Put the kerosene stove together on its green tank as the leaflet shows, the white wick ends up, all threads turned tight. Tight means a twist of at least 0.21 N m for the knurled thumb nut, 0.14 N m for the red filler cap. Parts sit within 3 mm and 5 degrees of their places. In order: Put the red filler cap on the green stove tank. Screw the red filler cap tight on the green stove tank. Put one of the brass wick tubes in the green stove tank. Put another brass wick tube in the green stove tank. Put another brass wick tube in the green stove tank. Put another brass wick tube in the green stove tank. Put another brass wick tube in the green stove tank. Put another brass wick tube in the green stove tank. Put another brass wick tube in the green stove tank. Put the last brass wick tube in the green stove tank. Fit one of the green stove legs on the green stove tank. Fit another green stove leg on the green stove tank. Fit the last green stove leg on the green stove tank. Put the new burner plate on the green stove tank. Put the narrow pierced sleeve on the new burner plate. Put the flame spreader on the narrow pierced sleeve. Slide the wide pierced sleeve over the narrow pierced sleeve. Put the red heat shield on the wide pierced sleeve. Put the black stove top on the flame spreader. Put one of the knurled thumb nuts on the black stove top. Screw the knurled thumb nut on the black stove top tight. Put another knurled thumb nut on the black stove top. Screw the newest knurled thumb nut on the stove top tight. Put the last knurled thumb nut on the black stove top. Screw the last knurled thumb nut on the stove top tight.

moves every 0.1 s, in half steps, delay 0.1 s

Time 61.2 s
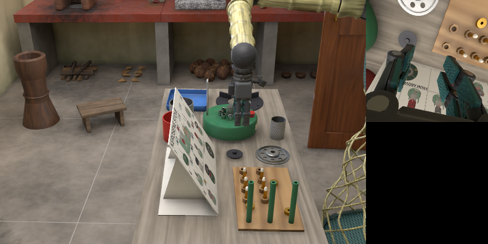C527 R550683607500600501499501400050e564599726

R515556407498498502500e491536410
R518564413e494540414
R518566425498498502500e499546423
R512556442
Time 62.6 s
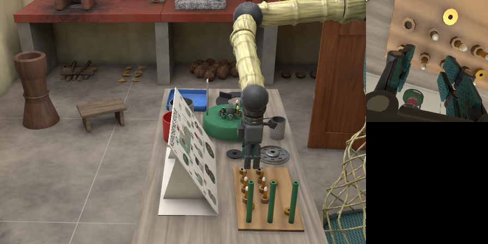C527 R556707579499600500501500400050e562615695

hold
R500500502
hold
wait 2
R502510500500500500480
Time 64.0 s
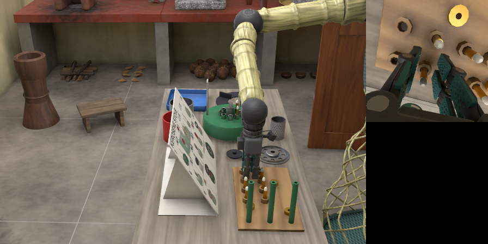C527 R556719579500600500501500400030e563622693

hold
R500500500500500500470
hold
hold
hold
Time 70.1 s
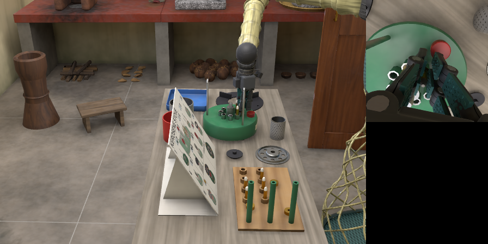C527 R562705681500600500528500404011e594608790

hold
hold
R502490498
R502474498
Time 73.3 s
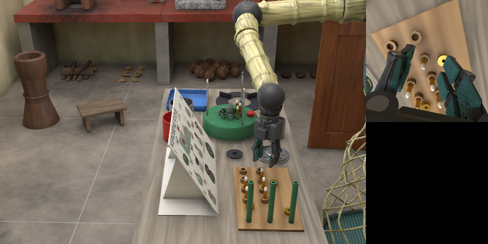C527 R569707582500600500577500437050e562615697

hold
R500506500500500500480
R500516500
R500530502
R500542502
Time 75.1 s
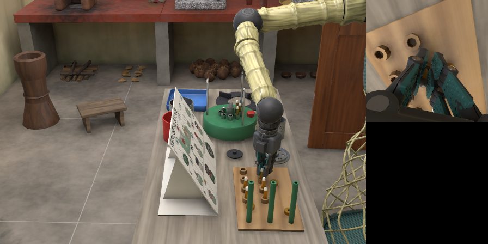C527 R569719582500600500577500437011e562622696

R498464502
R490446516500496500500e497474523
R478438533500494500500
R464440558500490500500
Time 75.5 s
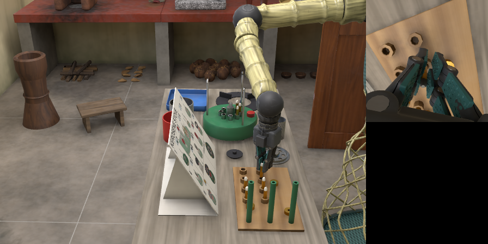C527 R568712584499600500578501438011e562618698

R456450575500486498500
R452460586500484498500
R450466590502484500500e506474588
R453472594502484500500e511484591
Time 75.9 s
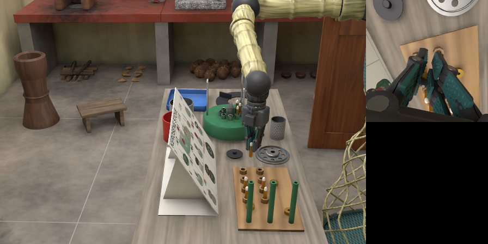C527 R559701599500600499584500446011e562609715

R457474595502484500500
R459478599502482500500
R464480600500482500500
R468482602500484500500e527488589
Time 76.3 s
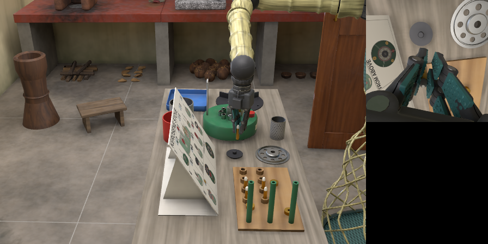C527 R549695620499600500590501457011e565605735

R470482601502484500500e531494591
R474484603502482500500
R478486604502482498500
R481488606500482500500
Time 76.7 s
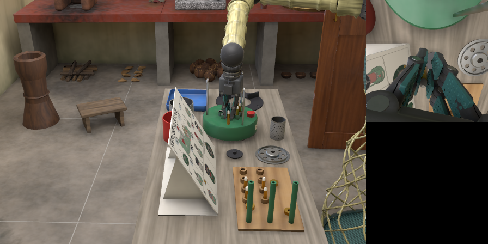C527 R542691643499600500595501469011e572603755

R485492605500482500500
R489496607502484500500e548504580
R493504606502484500500
R496514598502484500500
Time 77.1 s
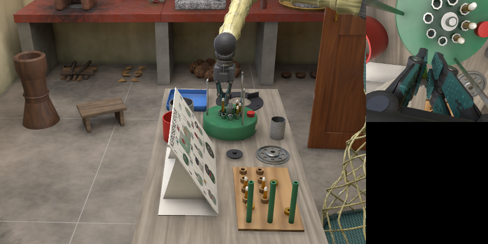C527 R538689666499600500598501482011e582601774

R500522583500486500500
R501528552500492500500
R502530528502496500500
R499524510
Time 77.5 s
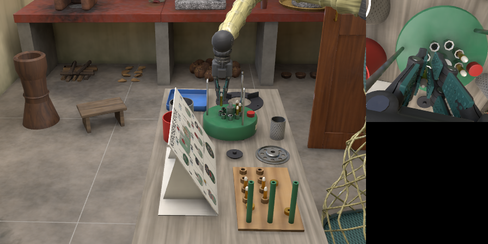C527 R538694684499600499600501492011e591603787

R500514500
R502506498
hold
hold
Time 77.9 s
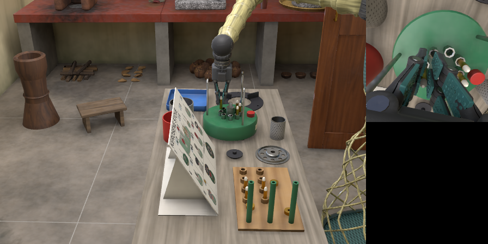C527 R538698685499600500600501493011e591604787

R500498498
hold
hold
hold
R500498498
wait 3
R502502498
R502506500
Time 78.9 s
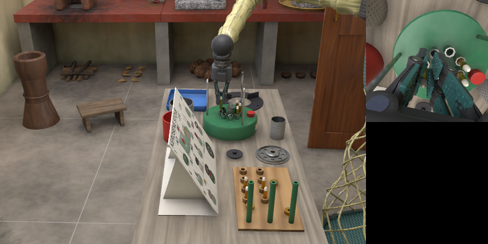C527 R538698685499600500600501493011e591604787

R500508500
R500508500
R500510500
R500510500
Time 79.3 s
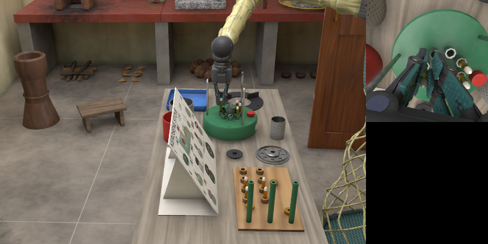C527 R538700685499600500600501493011e591605787

R500510500
R502510500
R500510500
R500510498
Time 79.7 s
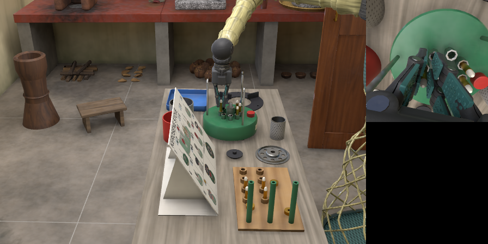C527 R538702685499600500600501493011e591606786

R500510498
R500510500
R500508500e501512504
R502508500
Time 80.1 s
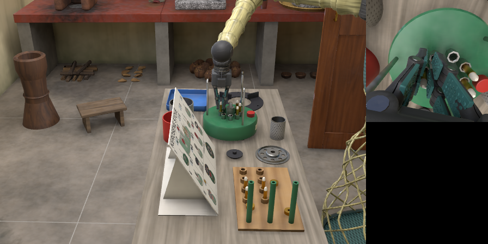C527 R538704685500600500600500493011e590607786

R502506500
R500502498
hold
hold
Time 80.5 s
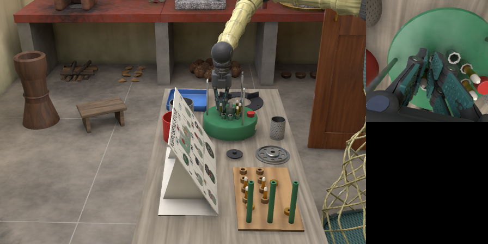C527 R538705685500600500600500493011e590608786

hold
R502500500500500500510
R502500500500500500505
hold
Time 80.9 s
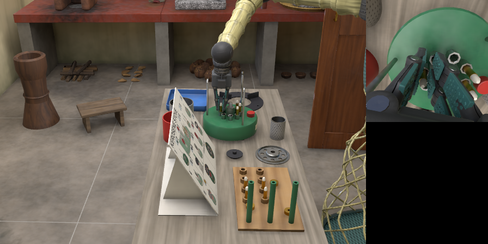C527 R538705685500600500600500493020e590608786

hold
hold
hold
R500490498
R500476498
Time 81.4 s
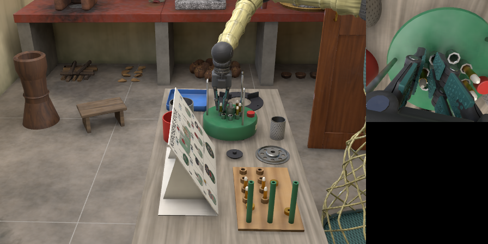C527 R538705685500600500600500493016e590608786

R500450498
R499422496
R500404486
R504400471e497466494
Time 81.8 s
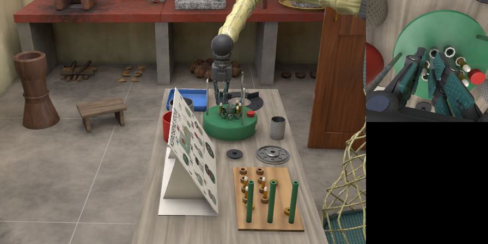C527 R537695685499600500600501493016e592603787

R505412451500498498500
R506430428500496498500
R507452410500496500500
R510476398500496500500
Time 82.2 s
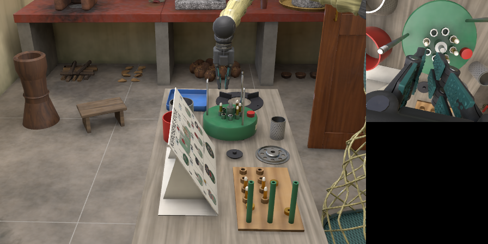C527 R539675673500600500600500495016e586594779

R511496393500496500500e448496416
R511510395500496500500e449506414
R512522397500496500534e453508414
R512528397500496500500e457508413
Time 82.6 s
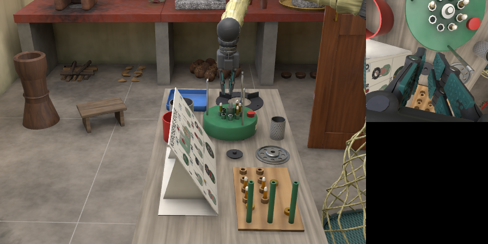C527 R541674653500600500600500498016e578594765

R512532399500496500500e462514415
R510534400498494500500e466518414
R510538402e470522413
R511542404498496502500e471530407
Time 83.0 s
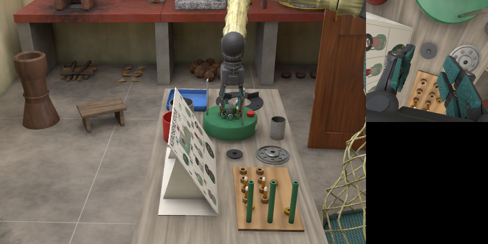C527 R543681630500600500600500501050e569597745

R511542404500496502500
R510542402498496500500
R510542402498494500500
R511540404
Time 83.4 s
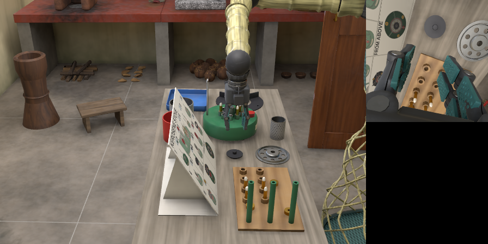C527 R546690609500600500600500504050e563602724

R511540406498496502500
R511542404498496502500e497536408
R509540408498496502500e502536411
R508536416500496502500e505534421
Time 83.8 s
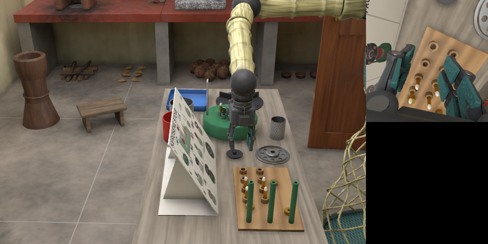C527 R548699588500600500600500507050e561609703

R505526433498496502500e506520430
R507524452e505520451
R502510469
R502510484
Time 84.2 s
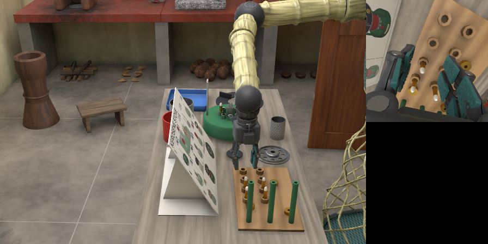C527 R550705572500600500600500510050e563614687

R499500492
hold
hold
hold
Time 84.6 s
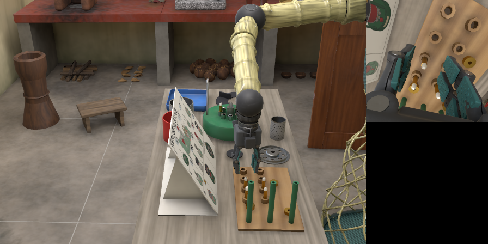C527 R550707570500600500600500510050e563615685

hold
hold
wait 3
R500512502500500500480
R500526502
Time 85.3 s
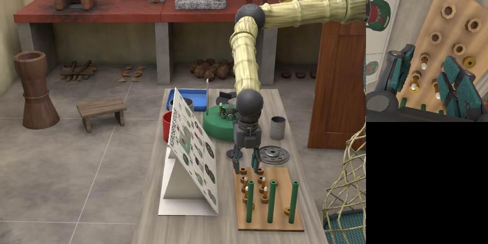C527 R550707570500600500600500510050e563615685

R500540500
R498544500
R500540500
R502528500
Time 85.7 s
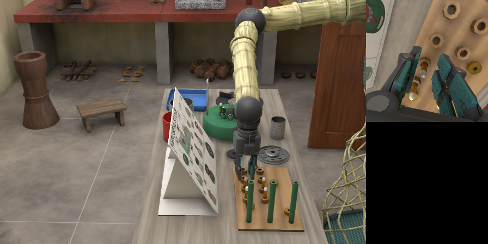C527 R550714570500600500600500510030e564619684

R502518500
R500510500
R500504500
hold
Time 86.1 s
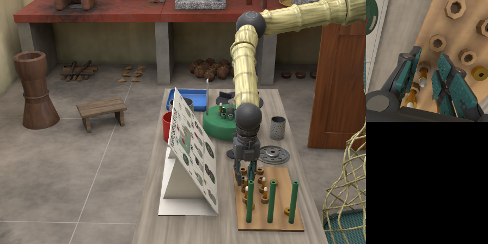C527 R550719570500600500600500510030e564622684

R500500500500498500470
hold
hold
hold
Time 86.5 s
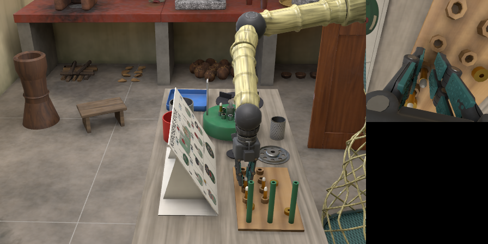C527 R550719570500600500599500511011e564622684

R502500500
hold
hold
hold
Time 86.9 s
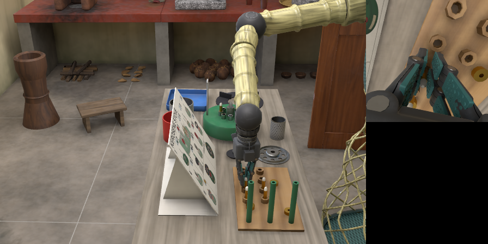C527 R550719570500600500599500511011e564622684

R500484500
R498468502
R496458513
R492458531
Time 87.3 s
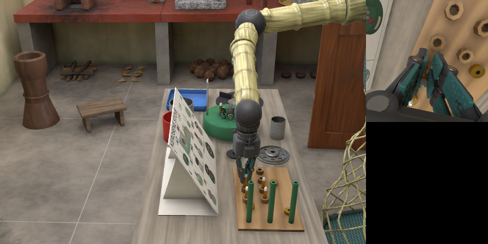C527 R550715571500600500599500511011e564620684

R482458561502496500500
R478460586502494498500e492474584
R475460596500494498500e496478598
R478464600500494500500e498476599
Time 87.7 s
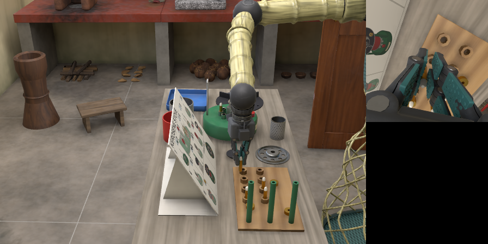C527 R546706586500600500599500513011e562614697

R480468602502494500500
R484474603502494498500
R484468603500494498500
R489472605502494498500
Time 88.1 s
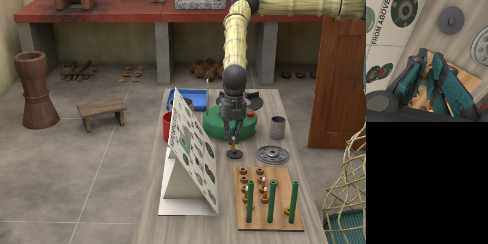C527 R541699608499600499598501518011e562608719

R491472604502494500500e522480598
R493472604502494500500e526482599
R497474605502494498500e530484597
R499472605502494498500e534484594
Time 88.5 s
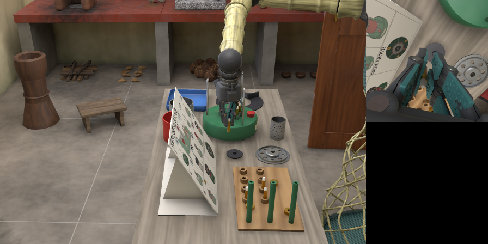C527 R539692631499600500597501523011e567603741

R505476604502494500500
R505472604500494500500
R507472604500492498500
R509474606502492498500
